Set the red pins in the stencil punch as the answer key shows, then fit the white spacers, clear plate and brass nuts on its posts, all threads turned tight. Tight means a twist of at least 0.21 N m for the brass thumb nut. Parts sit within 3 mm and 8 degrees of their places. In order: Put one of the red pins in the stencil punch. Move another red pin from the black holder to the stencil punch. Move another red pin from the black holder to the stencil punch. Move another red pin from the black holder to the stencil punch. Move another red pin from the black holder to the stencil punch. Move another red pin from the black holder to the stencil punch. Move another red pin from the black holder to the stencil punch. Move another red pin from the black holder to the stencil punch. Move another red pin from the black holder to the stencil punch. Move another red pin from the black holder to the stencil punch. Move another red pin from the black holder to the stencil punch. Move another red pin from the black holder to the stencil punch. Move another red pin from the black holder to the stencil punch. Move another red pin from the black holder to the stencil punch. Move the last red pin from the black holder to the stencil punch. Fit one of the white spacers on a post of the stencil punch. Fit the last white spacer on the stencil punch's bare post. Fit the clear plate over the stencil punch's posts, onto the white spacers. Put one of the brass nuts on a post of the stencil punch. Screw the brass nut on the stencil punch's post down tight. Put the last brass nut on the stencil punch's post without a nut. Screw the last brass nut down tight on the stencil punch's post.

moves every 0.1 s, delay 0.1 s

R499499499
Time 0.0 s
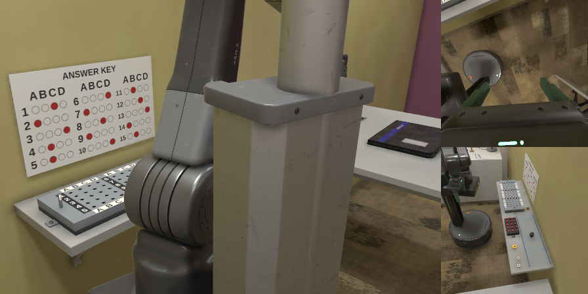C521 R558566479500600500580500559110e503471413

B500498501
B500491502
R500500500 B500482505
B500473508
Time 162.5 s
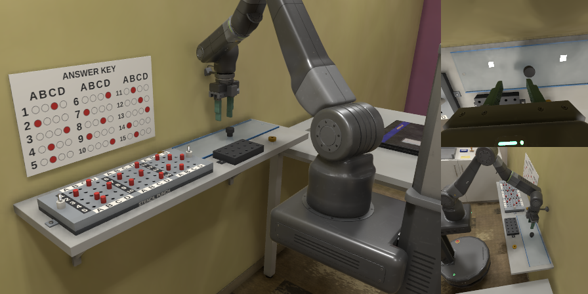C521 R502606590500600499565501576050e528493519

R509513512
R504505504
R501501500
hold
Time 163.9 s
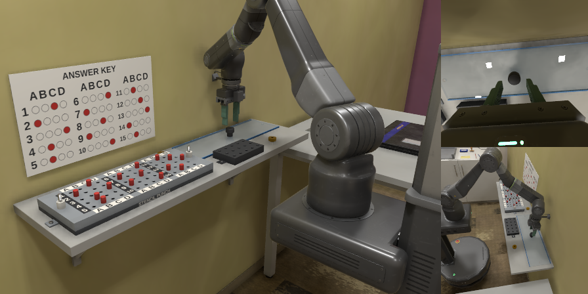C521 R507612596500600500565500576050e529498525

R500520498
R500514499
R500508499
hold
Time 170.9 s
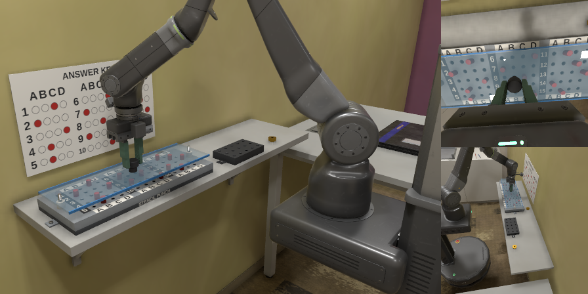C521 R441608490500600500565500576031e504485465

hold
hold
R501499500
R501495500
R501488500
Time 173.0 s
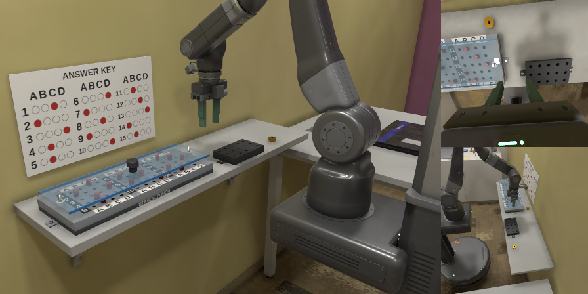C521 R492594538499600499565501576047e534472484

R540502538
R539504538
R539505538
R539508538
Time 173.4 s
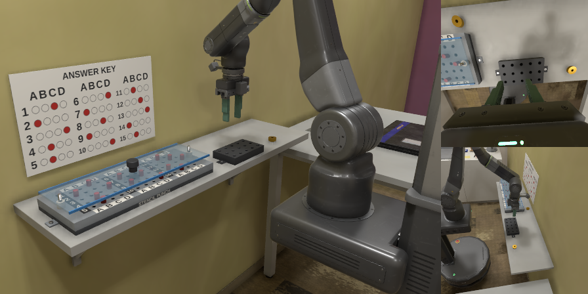C521 R509595554499600499565501576047e539474493

R539510537
R539513536
R538516536
R536520535
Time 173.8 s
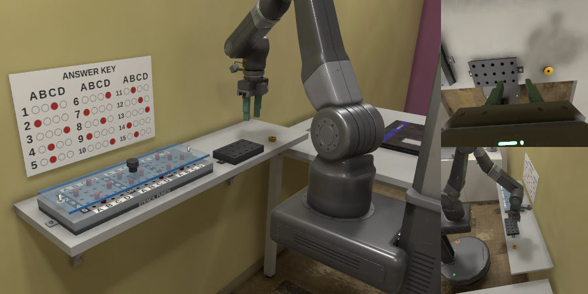C521 R526599570499600499565501576047e543477504

R534525532
R531529528
R524529523
R516523514
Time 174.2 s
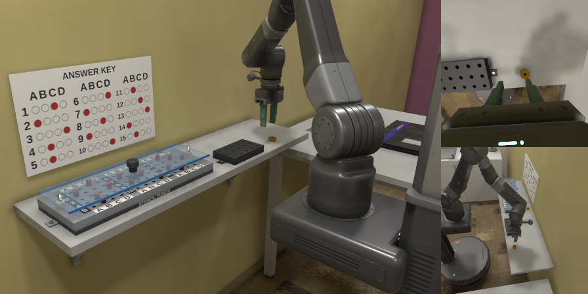C521 R541610584499600499565501576047e547485519

R508514507
hold
R501500499
hold
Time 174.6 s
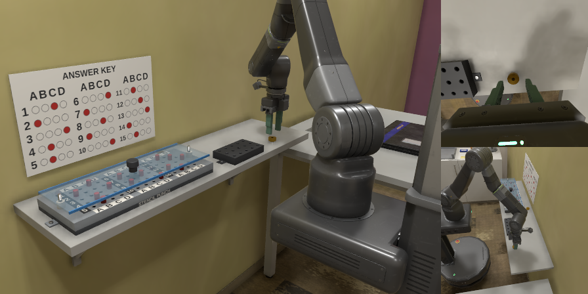C521 R546617588500600500565501576047e548490525

R500499499
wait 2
R499499498
R498499497
hold
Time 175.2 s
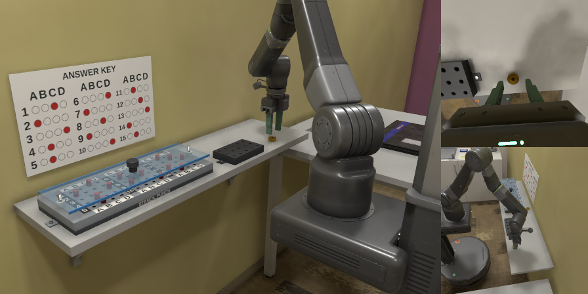C521 R545617588500600500565500576047e548490525

hold
hold
R500508499
R500516499
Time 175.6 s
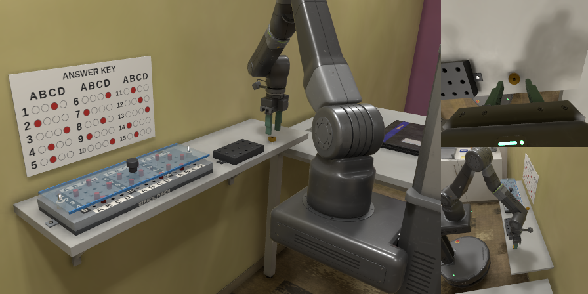C521 R545617588500600500565500576047e547490525

R499518498
R500513498
R500507498
hold
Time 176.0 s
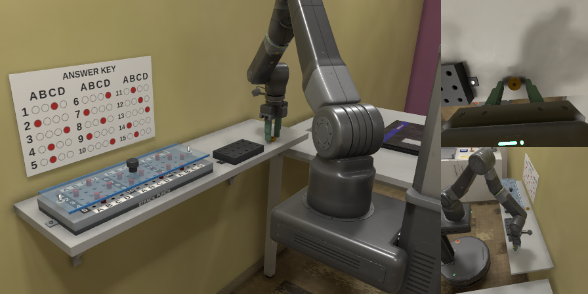C521 R545624588500600500565500576047e546494529

hold
R500499499500500500469
hold
hold
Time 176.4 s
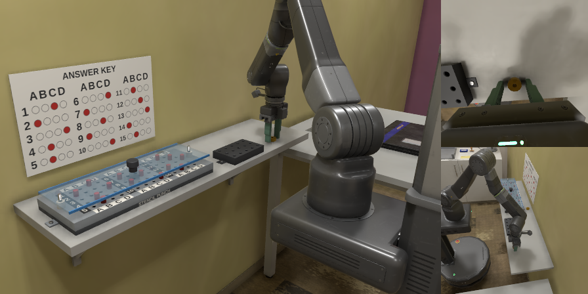C521 R545624588500600500565500576046e546494529

hold
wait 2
R500498499
R500491499
R498482497501499500500
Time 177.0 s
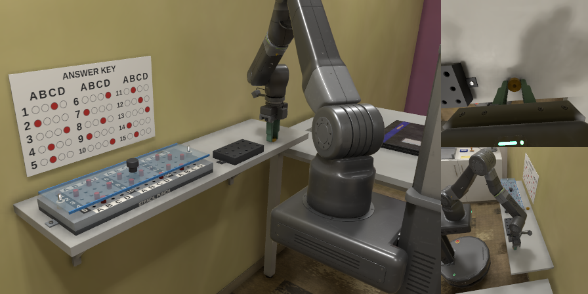C521 R545624588500600500565500576027e546494529

R491471491501494500500
R483464484500489500500
R476467477500485500500
R470475472500483500500
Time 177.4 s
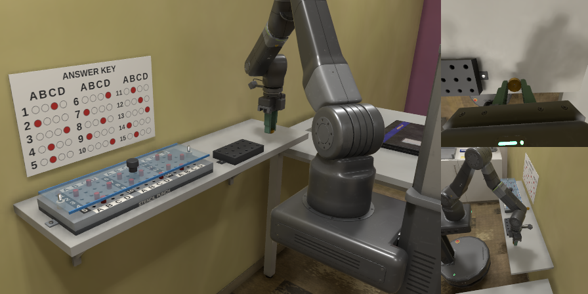C521 R541614585500600500558500581027e546487521

R466483469500481500500
R464487469500481500500
R464491468500481500500
R464494467499482500500
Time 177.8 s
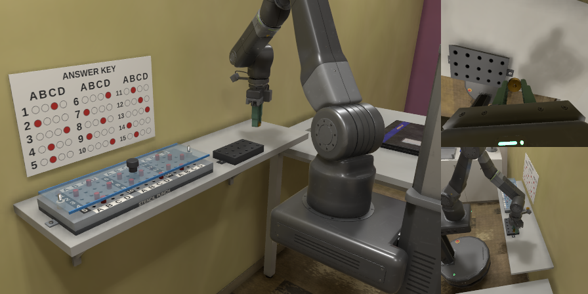C521 R527606573500600501534499594027e541481509

R464496467499482500500
R464497467500481501500
R464498467500481501500
R464499467500481500500
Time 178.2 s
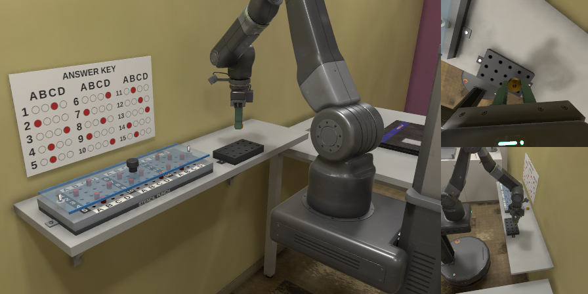C521 R511604560500600500507500600027e535478500

R463499468500482500500
R464499468500482500500
R464499467499481501500
R464500467499481501500
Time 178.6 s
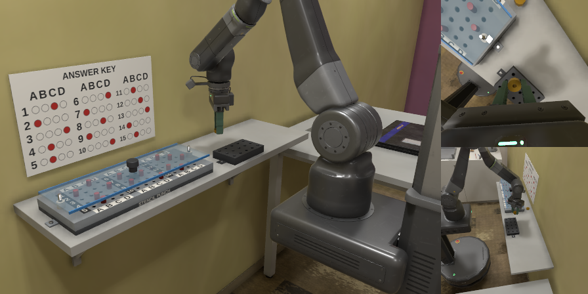C521 R495604546501600501480500598027e529477493

R464501467500484500500
R466502469500487500500
R474503476500492501500
R483504485
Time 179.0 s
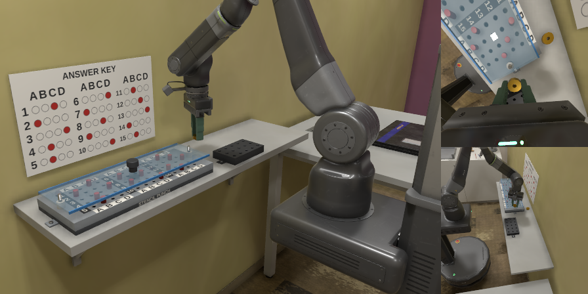C521 R479605533501600500457500590027e522478486

R493503493
R499500497500500500500
R501499499
hold
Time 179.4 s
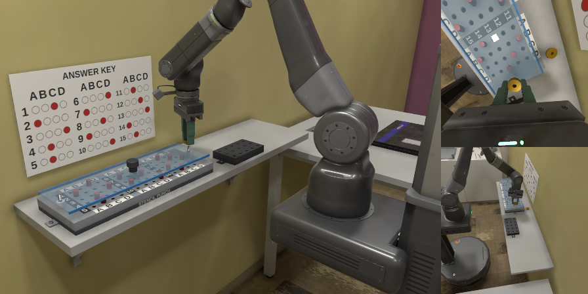C521 R474606529500600500454500589027e519479485

hold
hold
R502499500
R503499501
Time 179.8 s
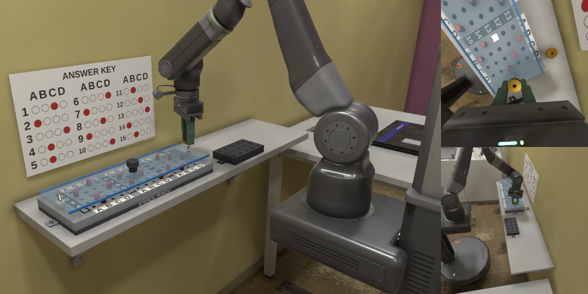C521 R474606529500600500454500589027e519479485

hold
hold
hold
R501500499
R500501499
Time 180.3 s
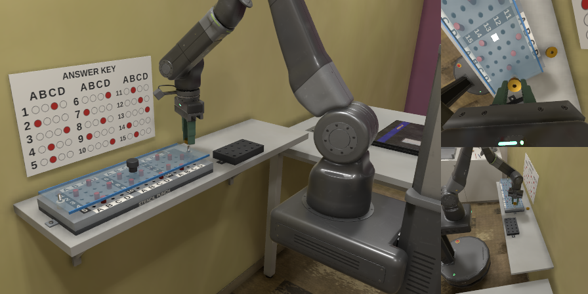C521 R475606530500600500454500589027e519479485

R500502499
R500504499
R501505499
R501505499
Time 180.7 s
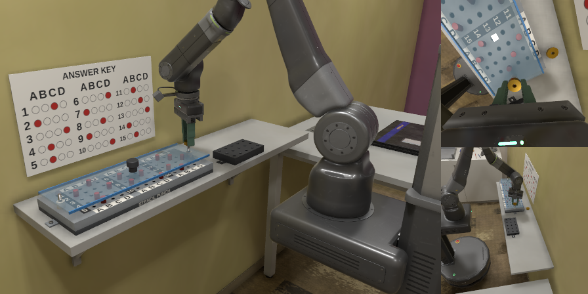C521 R474608529500600500454500589027e518480485

R501505500
R501504500
R501502500
hold
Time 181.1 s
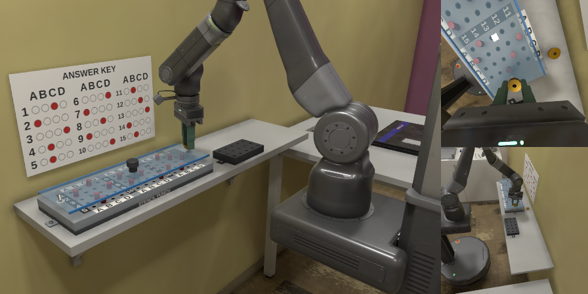C521 R474610529500600500454500589027e517481486

hold
R501500499500521500500
R501500499500543500500
R501500499500552500500
R501500499500552500500
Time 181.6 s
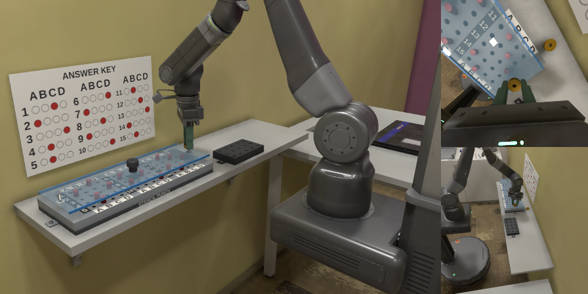C521 R474610529500600500483500599027e517481486

R501500499500552500500
R501500499500553501500
R501500499500553501500
R501500499500553500500
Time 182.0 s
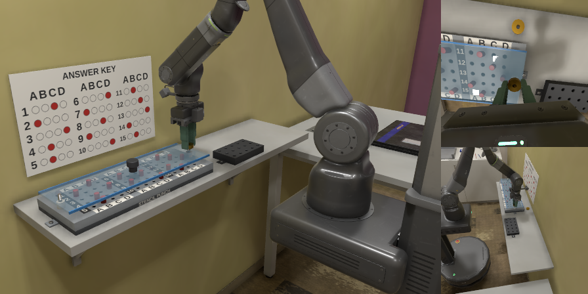C521 R474610529500600500556500583027e517481486

R501500499500552500500
R501500499500552500500
R501500499500553500500
R501500499500553501500
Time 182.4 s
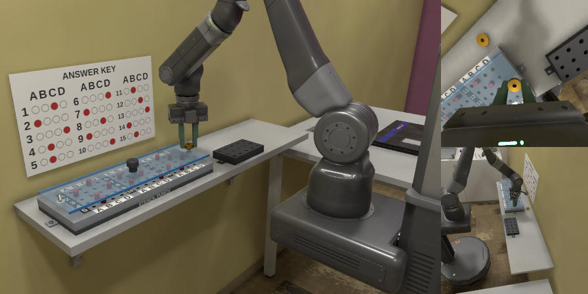C521 R474610530500600500598500520027e517481486

R501500499500553501500
R501500499500552501500
R501500499500552501500
R501500499500553500500
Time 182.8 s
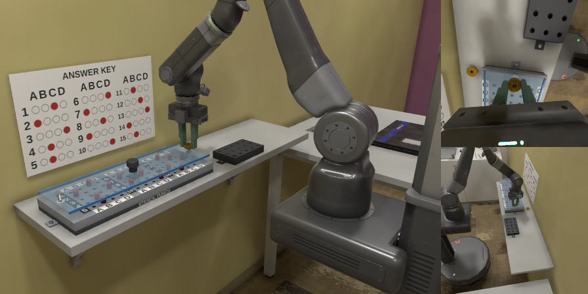C521 R474610530500600500584500446027e517481486

R501500499500553500500
R501500499500550501500
R501500499500538500500
R501500499500526500500
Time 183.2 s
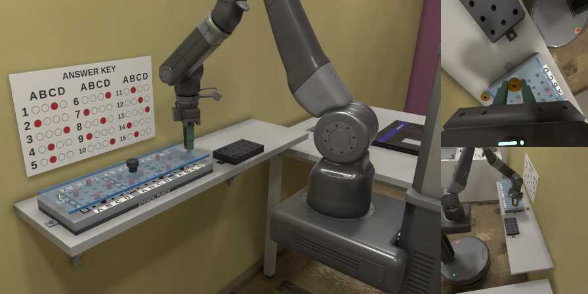C521 R474610529500600500523500403027e517481486

R501500499500519500500
R501500499500517500500
R501500499500517500500
R501500499500516500511
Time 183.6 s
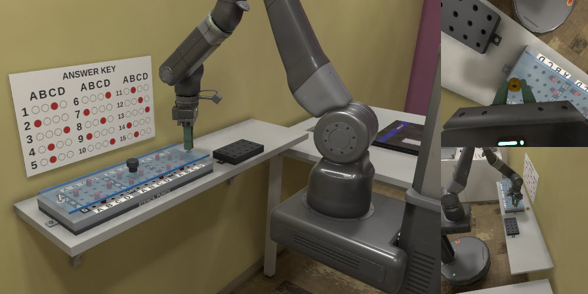C521 R474610529500600500491500400027e517481486

R501500499500510500500
hold
hold
hold
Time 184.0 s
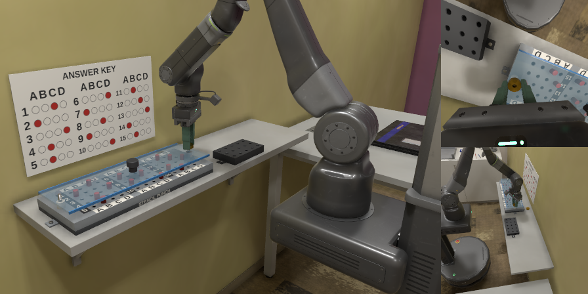C521 R474610529500600500475500403037e517481486

hold
R500499500500496500500
R501499500500477500500
R501499500500457500500
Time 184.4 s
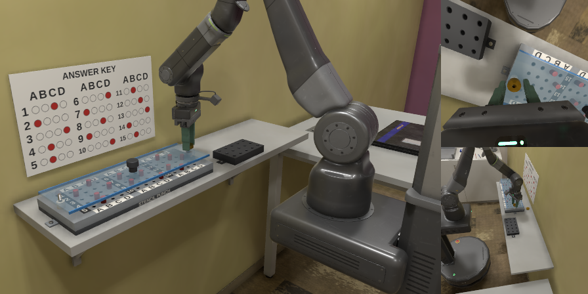C521 R474610529500600500481500402038e517481486

R501499500500447500500
R500500500500444500500
R501500499500444500500
R501499499500444500500
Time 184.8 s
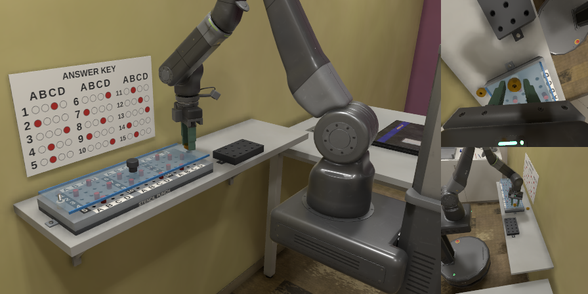C521 R474610529500600500555500417038e517481486

R501499499500444500500
R501499500500444500500
R501500500500444500500
R501499500500444500500
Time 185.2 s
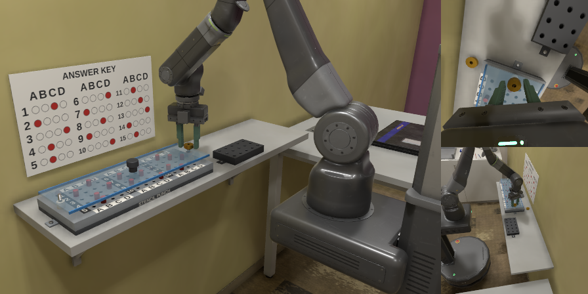C521 R474610529500600500599500484038e517481486

R501499499500444500500
R501499499500444500500
R501500500500444500500
R500500500500444500500
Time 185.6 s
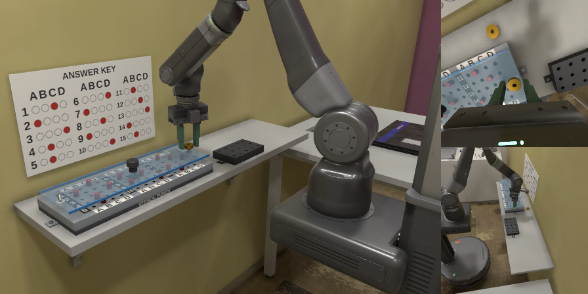C521 R474610529500600500579500562038e517481486

R500499500500445500500
R501499499500445500500
R502499499500444500500
R501499499500444500500
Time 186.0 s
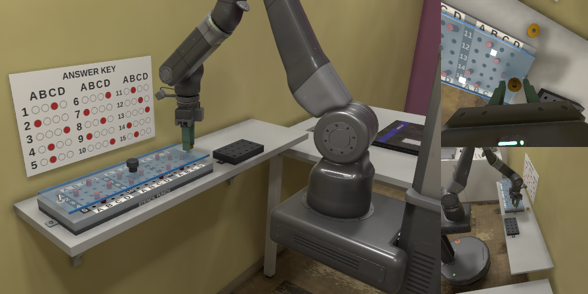C521 R474610529500600500509500600038e517481486

R501499500500444500500
R500500500500444500500
R501500500500444500500
R501499499500444500500
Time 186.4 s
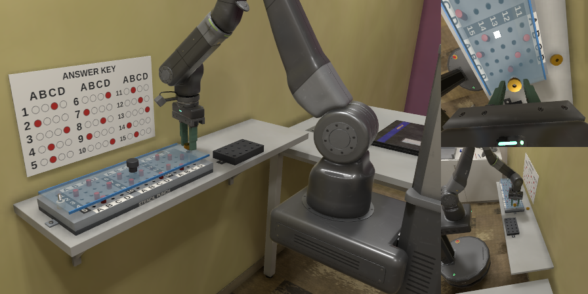C521 R474610529500600500433500574038e517481487

R501499499500444500500
R501499499500444500500
R501500500500444500500
R501499500500444501500
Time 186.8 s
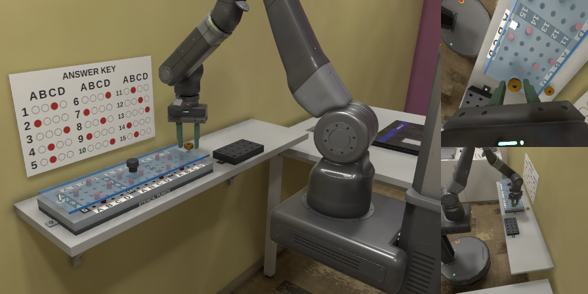C521 R474610529500600500400500501038e517481486

R501499500500444501500
R501499499500448500500
R501500499501467500500
hold
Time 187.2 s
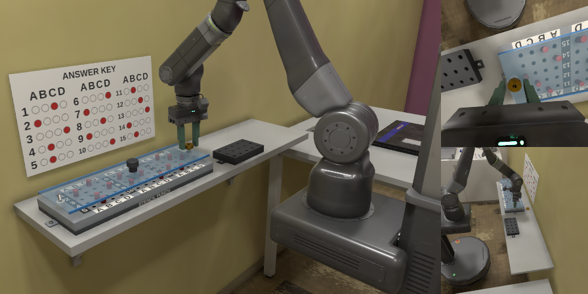C521 R474610529500600500427500432038e517481486

R501499500500498500500
R500499500500500500478
hold
hold
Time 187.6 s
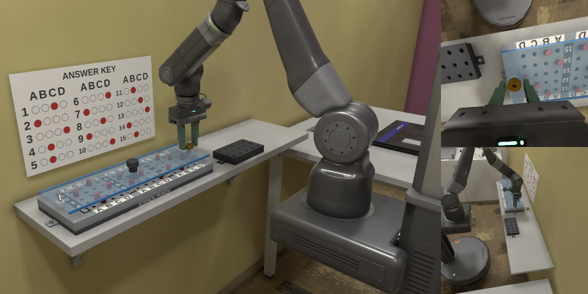C521 R474610529500600500430500428038e517481486

hold
hold
hold
R501499499500504500500
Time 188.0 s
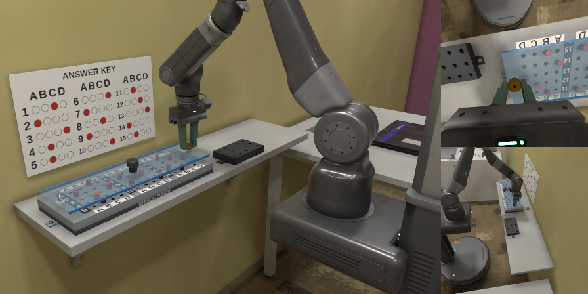C521 R474610529500600500430500429028e517481486

R501499499500523500500
R501499499500543500500
R501499499500553500500
R501499499500556501500
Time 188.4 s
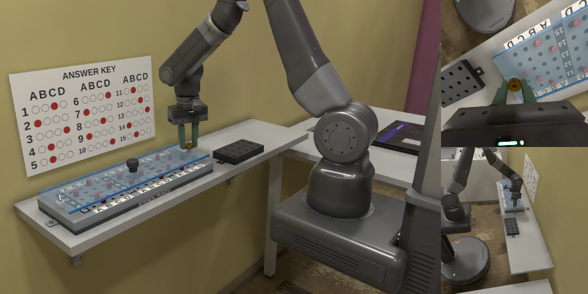C521 R474610529500600500407500463028e517481486

R501499499500556501500
R501499499500556500500
R501499499499556500500
R501499499500556501500
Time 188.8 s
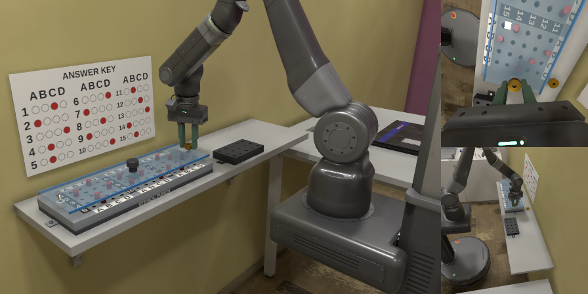C521 R474610529500600500410500543028e517481486

R501499499500556500500
R501499499500556500500
R501499499500556501500
R501499499500556500500
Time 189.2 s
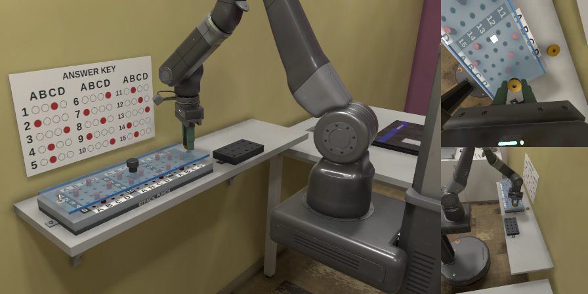C521 R474610529500600500470500596028e517481486

R501499499500556500500
R501499499500556500500
R501499499500556500500
R501499499500556500500
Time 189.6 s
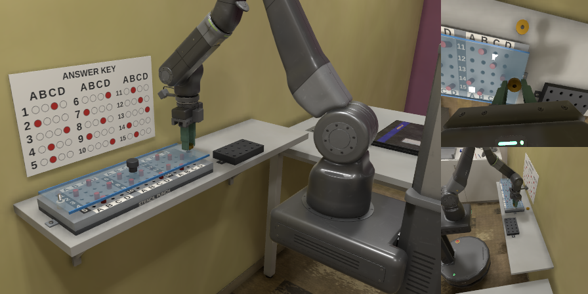C521 R474610529500600500550500587028e517481486

R501499499500556500500
R501499499500556500500
R501499499500556500500
R501499499500554500500
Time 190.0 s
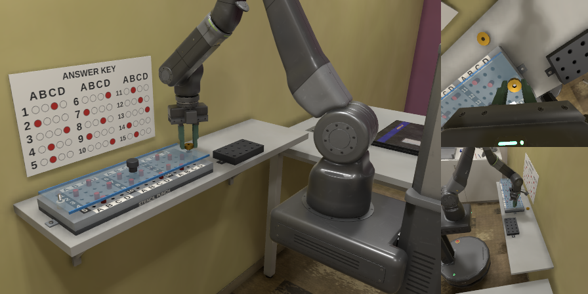C521 R474610530500600500597500522028e517481487

R501499499500541500500
R501499499500527500500
R501499499500520500500
R501499499500519500500
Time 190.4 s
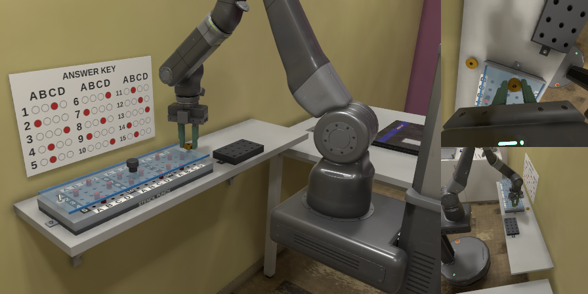C521 R474610530500600500595500469028e517481487

R501499499500518500500
R501499499500521500500
R501499499500534500500
R501499499500547500500
